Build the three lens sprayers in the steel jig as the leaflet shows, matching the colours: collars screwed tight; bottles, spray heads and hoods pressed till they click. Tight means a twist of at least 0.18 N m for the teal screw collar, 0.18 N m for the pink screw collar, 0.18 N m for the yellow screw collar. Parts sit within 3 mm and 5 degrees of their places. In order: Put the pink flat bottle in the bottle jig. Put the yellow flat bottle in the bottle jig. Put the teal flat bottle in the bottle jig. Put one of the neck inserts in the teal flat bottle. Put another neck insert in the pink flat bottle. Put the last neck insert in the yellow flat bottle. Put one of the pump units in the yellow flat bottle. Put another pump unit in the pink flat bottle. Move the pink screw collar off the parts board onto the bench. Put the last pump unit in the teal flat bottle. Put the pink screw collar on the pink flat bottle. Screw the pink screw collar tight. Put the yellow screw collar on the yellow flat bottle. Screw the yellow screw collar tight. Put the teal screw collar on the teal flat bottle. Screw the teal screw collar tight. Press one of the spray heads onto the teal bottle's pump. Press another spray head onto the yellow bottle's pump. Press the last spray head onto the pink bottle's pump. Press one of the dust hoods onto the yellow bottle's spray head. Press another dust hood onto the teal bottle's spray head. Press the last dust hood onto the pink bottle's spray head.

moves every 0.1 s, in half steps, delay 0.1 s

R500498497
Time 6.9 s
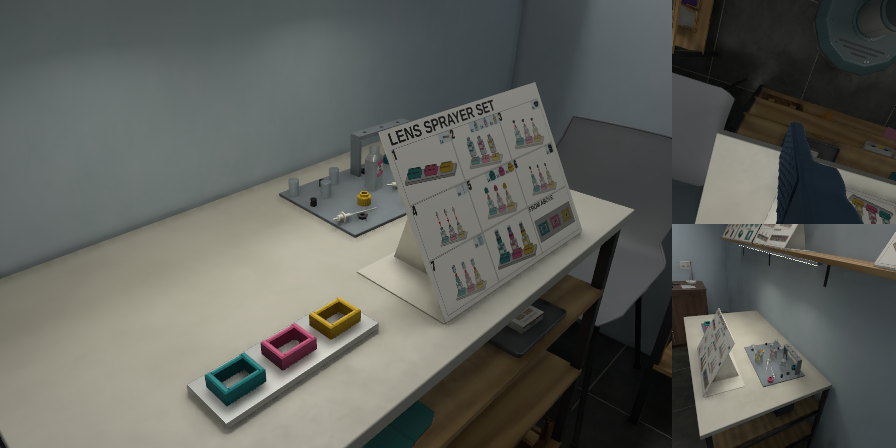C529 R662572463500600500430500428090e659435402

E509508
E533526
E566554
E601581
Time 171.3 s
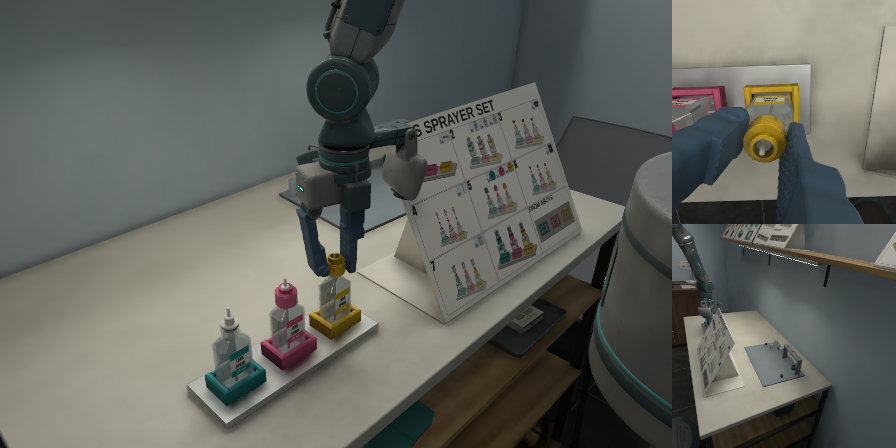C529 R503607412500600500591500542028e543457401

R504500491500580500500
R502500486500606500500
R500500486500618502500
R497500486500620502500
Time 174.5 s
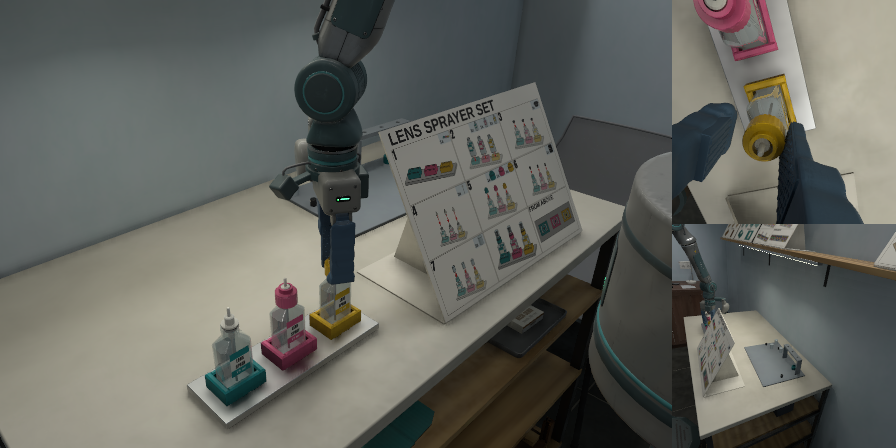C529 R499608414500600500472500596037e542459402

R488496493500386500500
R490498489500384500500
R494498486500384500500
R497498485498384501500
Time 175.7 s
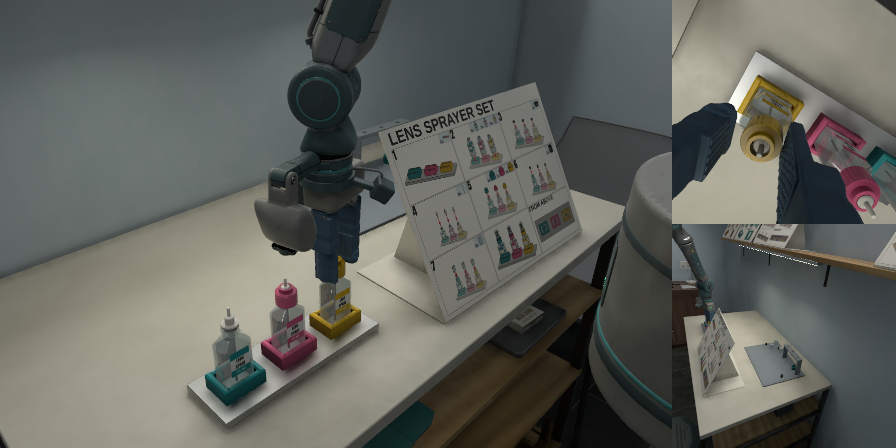C529 R497608407500600500457500410037e541459398

R520498497500384500500
R518498501500386500500
R518498505500386500500
R517498507501384498500
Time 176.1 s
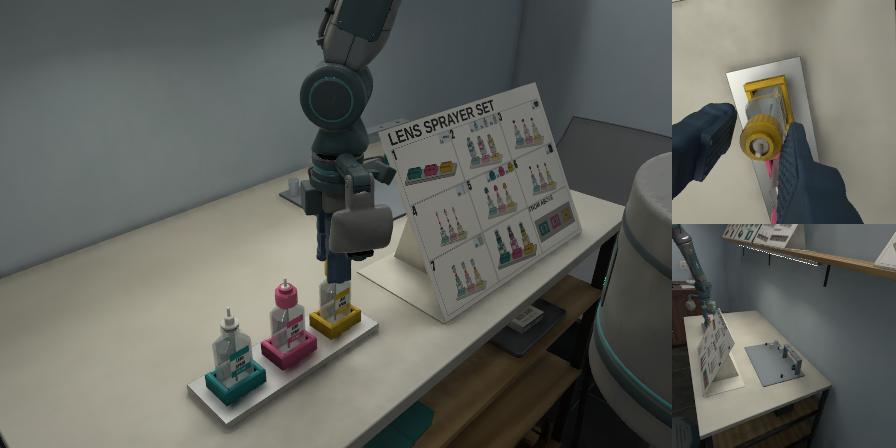C529 R501608406500600500536500407037e542458398

R515498510501384498500
R513496513500388500500
R507496512500408500500
R503496510500432500482
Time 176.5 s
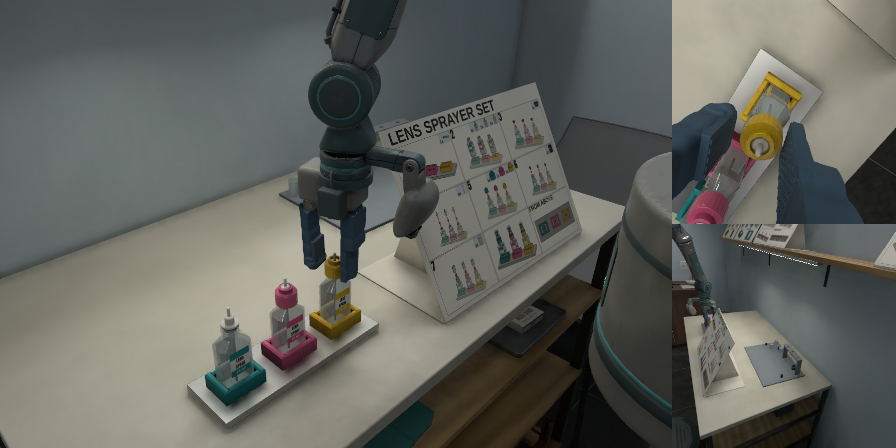C529 R503607409500600500592500460037e543457399

R501498504500462500500
R502498501
hold
hold
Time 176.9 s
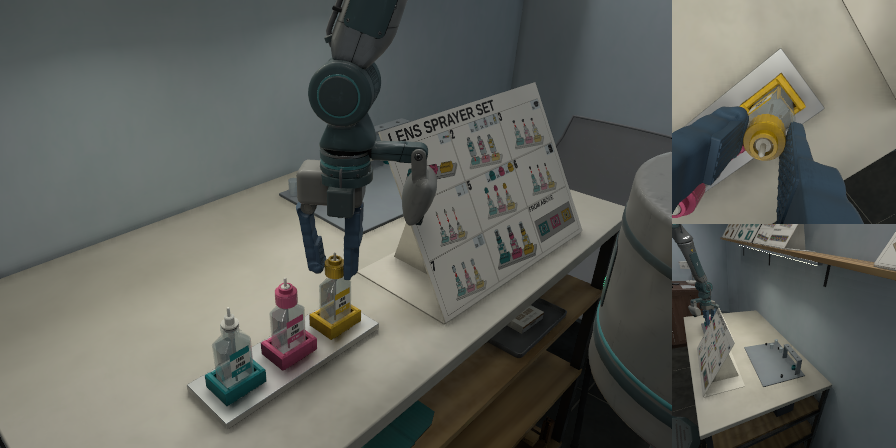C529 R503607409500600500598500483028e543457400

hold
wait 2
R502498498500522500500
R501498496500548500500
R498498492500580502500
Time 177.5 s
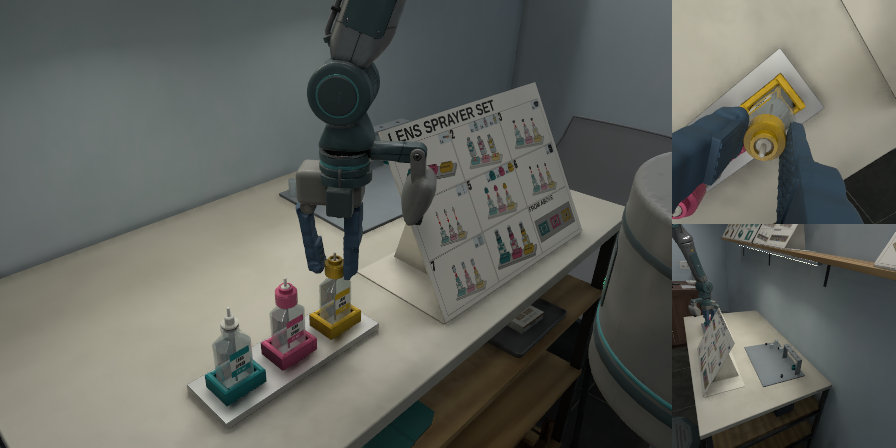C529 R503607409500600500597500478028e543457400

R497498491501602502500
R494498492501614502500
R492498493501614502500
R491498495502614501500
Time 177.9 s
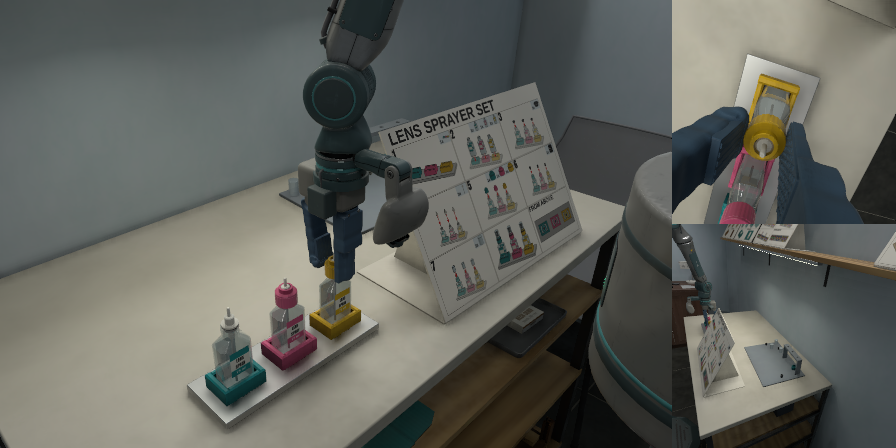C529 R501608407500600500564500423028e542458399

R489498499501616503500
R489498501501616502500
R490498503500616502500
R493498507500616500500
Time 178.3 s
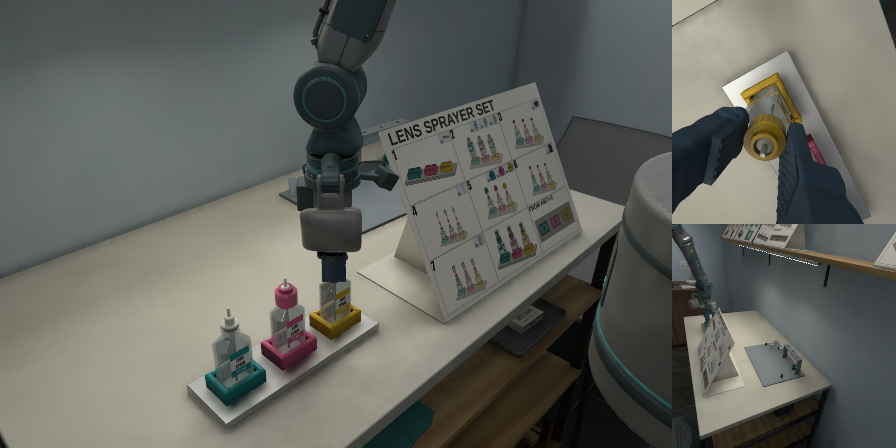C529 R499608407500600500489500401028e541459398

R494498508500616500500
R496498509503616501500
R498498513501616501500
R500498513500616500500
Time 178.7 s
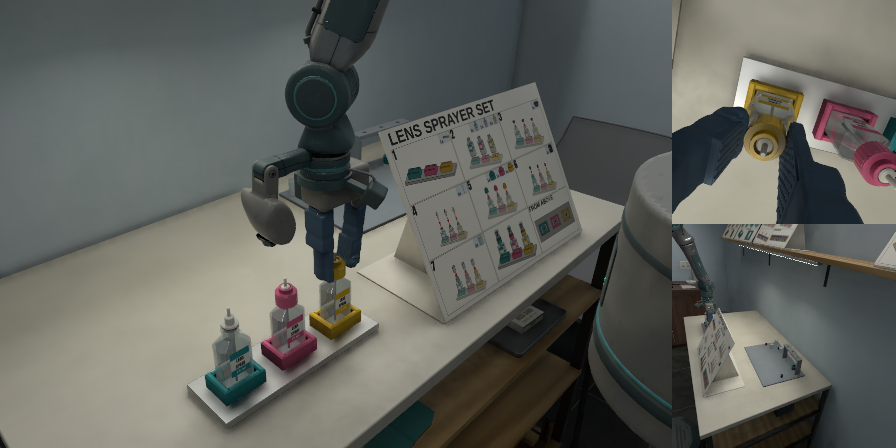C529 R496608408500600500420500440028e541460399

R503498512500616500500
R505498514502616500500
R508498512502616500500
R510498510500614500500
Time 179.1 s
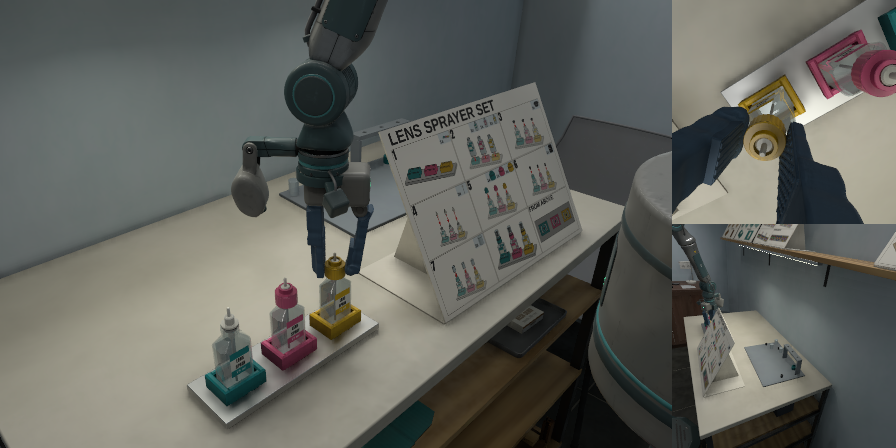C529 R496608411500600500401500516028e541460401

R513498510500612500500
R512498507500594500500
R511498503500568500510
R507498500500536500509
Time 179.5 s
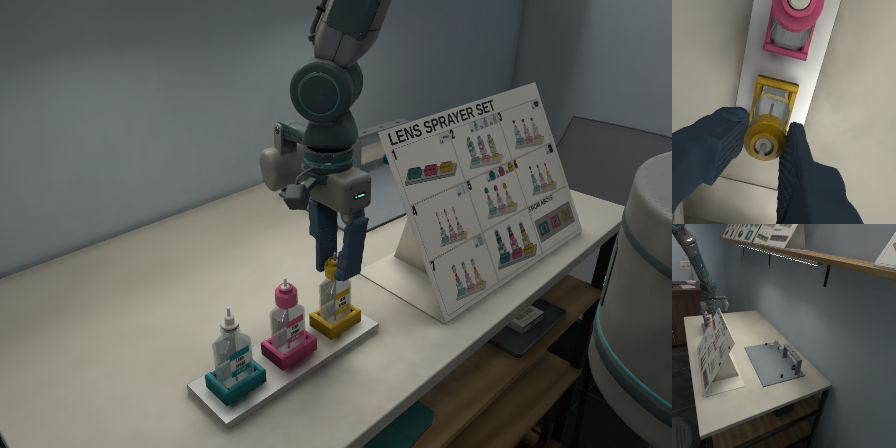C529 R497608413499600500439500580028e542460402

R504498500501514498500
hold
R503498499500496500500
R501498498500476500500
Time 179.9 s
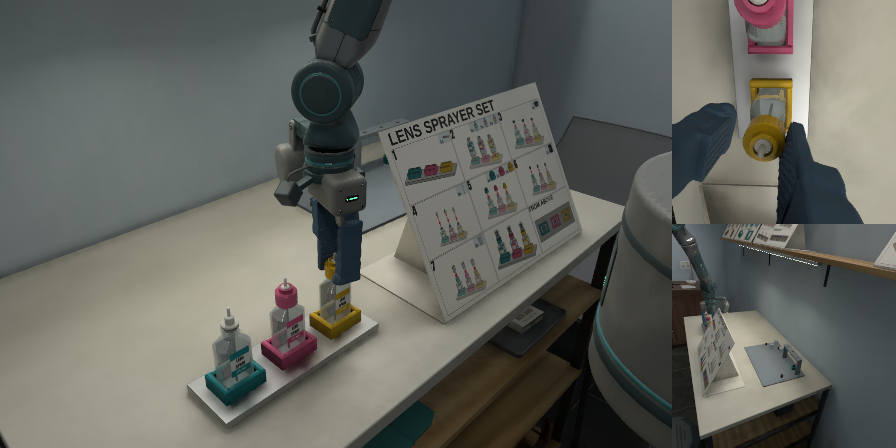C529 R498608414500600500454500589037e542460402

R496498498500452500500
R491498495500420500500
R489496492500398500500
R493496487500386500500
